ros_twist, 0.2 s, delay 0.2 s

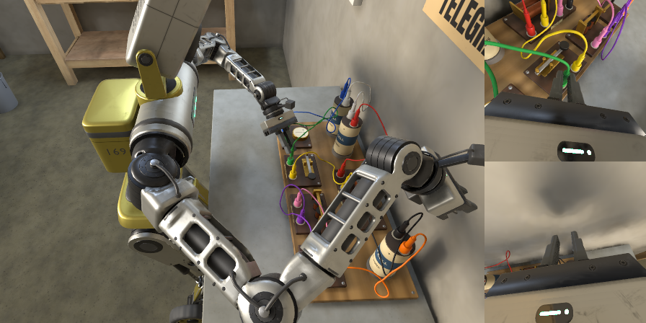R 614 -280 373, 82 0 -58, -1 -100 0, 24. L 386 123 93, 38 -66 -64, -87 -49 -1, 10. Base. Camera 209 -582 845, 1 66 -75, 100 -4 -2

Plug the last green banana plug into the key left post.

right_twist: {linear: {x: 0.000, y: 0.000, z: 0.000}, angular: {x: 0.00, y: 0.00, z: 0.00}}
right_gripper: {position: 0.024}
left_twist: {linear: {x: 0.000, y: -0.002, z: -0.004}, angular: {x: 0.00, y: 0.00, z: 0.00}}
left_gripper: {position: 0.000}
cmd_vel: {linear: {x: 0.000, y: 0.000}, angular: {z: 0.00}}
